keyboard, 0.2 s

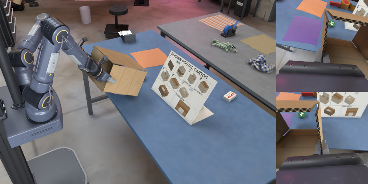R -143 877 1243, 58 73 35, 58 -7 -81, 3. L -287 877 1464, 58 74 34, 57 -7 -82, 3. Base. Camera 1083, 0 61 79, 100 -1 0

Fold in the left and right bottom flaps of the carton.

R> r13 k1 j4 L> d1 r11 s1 k2 j4
